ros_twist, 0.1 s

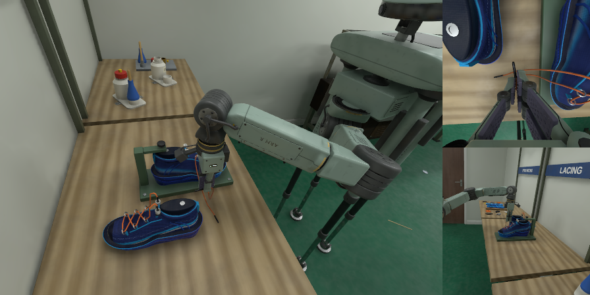R 762 -5 105, 0 0 -100, -26 -97 0, 2. Base. Camera 960 341 577, -43 -64 -64, -87 48 10

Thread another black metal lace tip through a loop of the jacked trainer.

twist: {linear: {x: -0.006, y: -0.063, z: 0.072}, angular: {x: 0.01, y: 0.02, z: -1.83}}
gripper: {position: 0.000}
cmd_vel: {linear: {x: 0.000, y: 0.000}, angular: {z: 0.00}}
